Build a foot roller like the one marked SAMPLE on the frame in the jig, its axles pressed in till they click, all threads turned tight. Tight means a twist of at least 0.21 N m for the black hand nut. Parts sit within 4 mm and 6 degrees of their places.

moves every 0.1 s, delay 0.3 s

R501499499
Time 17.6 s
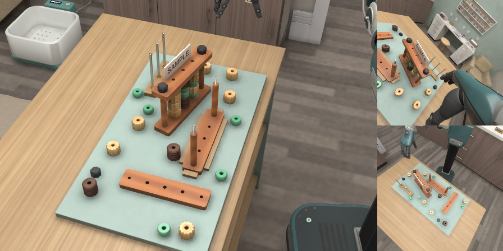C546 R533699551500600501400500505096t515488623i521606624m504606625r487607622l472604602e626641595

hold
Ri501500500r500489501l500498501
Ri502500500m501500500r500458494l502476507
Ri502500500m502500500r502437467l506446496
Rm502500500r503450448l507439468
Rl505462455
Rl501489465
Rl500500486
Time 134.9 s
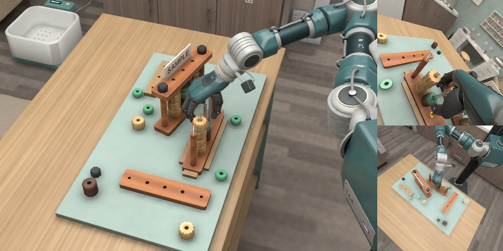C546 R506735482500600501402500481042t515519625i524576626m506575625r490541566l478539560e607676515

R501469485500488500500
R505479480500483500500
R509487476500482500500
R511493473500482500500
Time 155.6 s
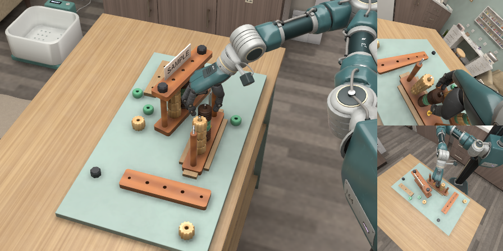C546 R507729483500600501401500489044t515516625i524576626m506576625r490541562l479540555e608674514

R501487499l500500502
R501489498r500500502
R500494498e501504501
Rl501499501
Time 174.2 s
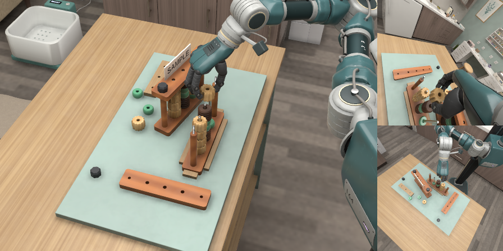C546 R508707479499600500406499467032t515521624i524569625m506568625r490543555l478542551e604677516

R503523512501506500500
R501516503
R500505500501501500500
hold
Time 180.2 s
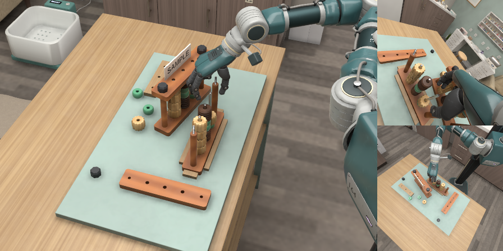C546 R511724494499600500402499481052t515513624i524580625m506581626r490540566l479539559e615672512

R500481498e500482500
R500483499e500484500
R500484499e499484501
R500482499e500482501
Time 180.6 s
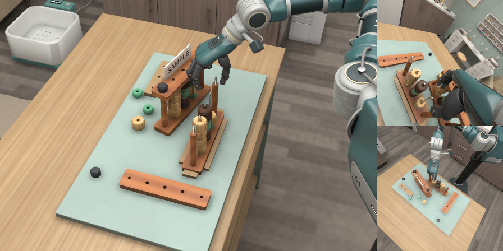C546 R511715494499600500402499481052t515513624i524580625m506581626r490540566l479539559e615662512

R500478499e499478500
R501480498e500480500
R500482499e499480501
R500486499e499481501
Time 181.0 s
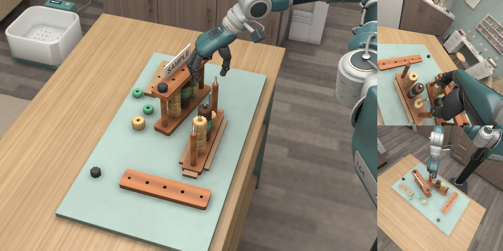C546 R511707494499600500402499481052t515513624i524580625m506581626r490540566l479539559e615655512

R500493499
hold
hold
hold
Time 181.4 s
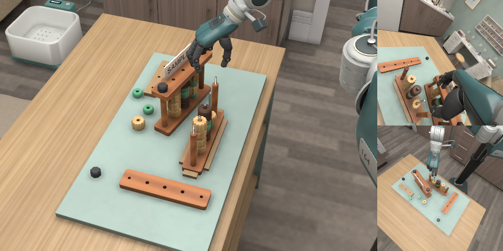C546 R511700494499600500402500481052t515513624i524580625m506581626r490540566l479539559e615646512

hold
B500499500
B498495500
B495489500
B492482500
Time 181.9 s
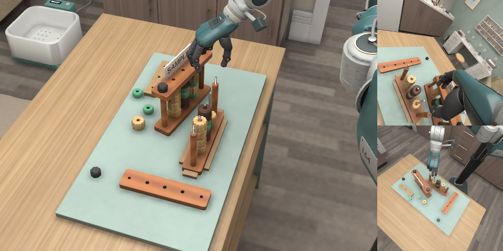C546 R511701494499600500402499481052t515513624i524580625m506581626r490540566l479539559e615646512

B489475500
B486469499
B484464499
B483460499
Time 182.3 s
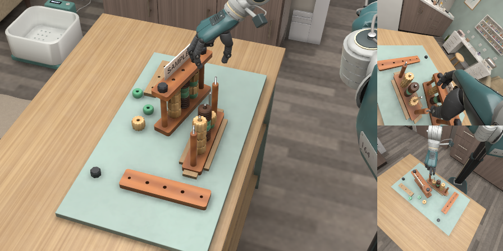C546 R512701499499600500402500481052t515513624i524580625m506581626r490540566l479539559e616646516

B481457500
B480454500
B479453500
B479452499
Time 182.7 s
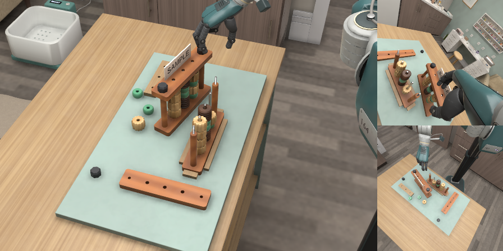C546 R515701516499600500402499481052t515513624i524580625m506581626r490540566l479539559e619646532

B479453499
B480454500
B481456500
B482459500
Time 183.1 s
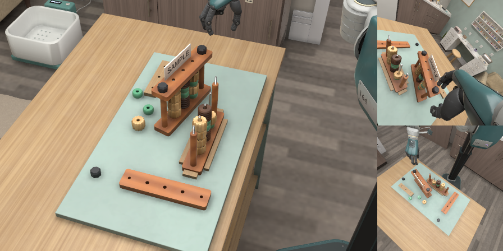C546 R520701537499600500402499481052t515513624i524580625m506581626r490540566l479539559e624646552

B484464499
B487469500
B489475500
B492481500
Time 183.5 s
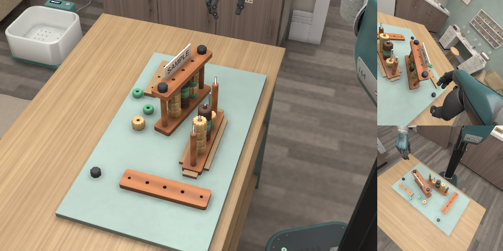C546 R525701557499600500402499481052t515513624i524580625m506581626r490540566l479539559e629646572

B494488499
B497494500
hold
hold
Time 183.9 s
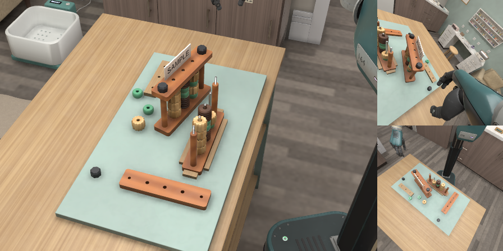C546 R527701567499600500402499481052t515513624i524580625m506581626r490540566l479539559e631646584

hold
hold
hold
hold
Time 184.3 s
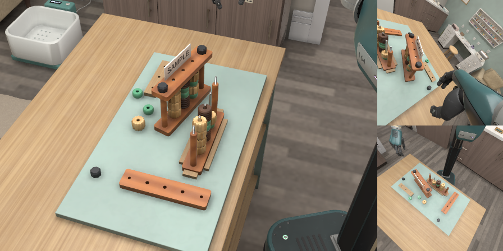C546 R527700567499600500402499481052t515513624i524580625m506581626r490540566l479539559e632646585

hold
R490505491500494500500i500501500
R480510484500488500500
R472515480500483500500
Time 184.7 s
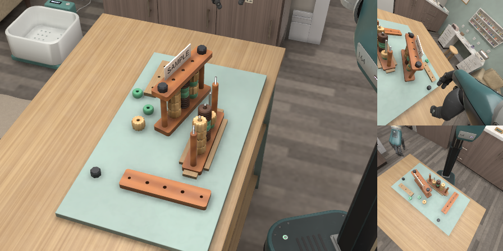C546 R527701568499600500402499481052t515513624i524580625m506581626r490540566l479539559e632646585

R470516478500481500500
R469516476500481500500
R469515476501481500500
R470516476501481500500
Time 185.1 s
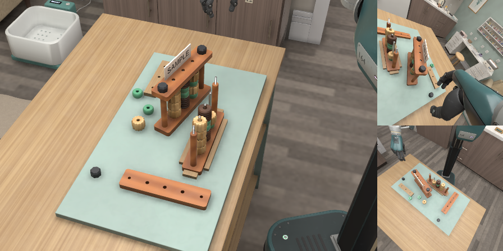C546 R519705562500600500407500464052t515513624i524581625m506581626r490540566l479539559e622647589

R470516476500480501500
R471516476500480501500
R471516475500481500500
R472517475500481500500
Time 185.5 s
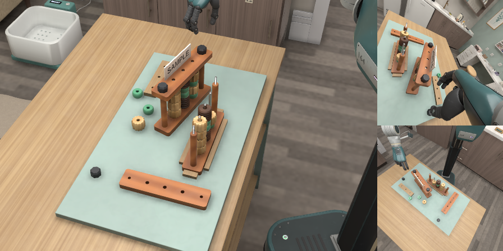C546 R506712552500600501420500439052t515513624i524581625m506581626r490540566l479539559e603650592

R472517475500481500500
R473517475500481501500
R473516474500481501500
R473516474500481500500
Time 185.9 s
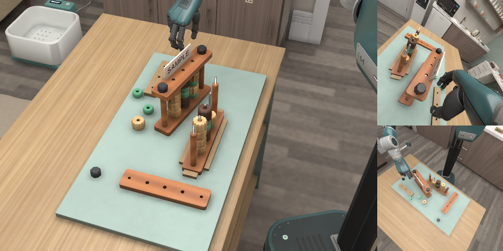C546 R493719543500600501441500419052t515513624i524581625m506581626r490540566l479539559e583653590

R473517474500480500500e453509476
R474517474500480501500e455510473
R474517474500481501500e455511469
R475518474500481500500
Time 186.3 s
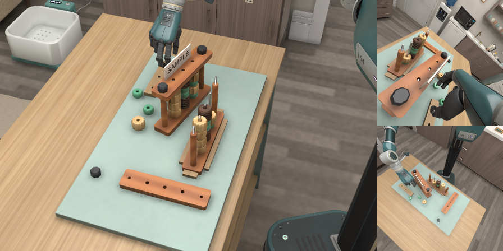C546 R481726532500600501465501406052t515513624i524581625m506581626r490540566l479539559e563657583

R476518474501481501500
R480522474501481501500
R484526477500481500500
R493527483500483500500
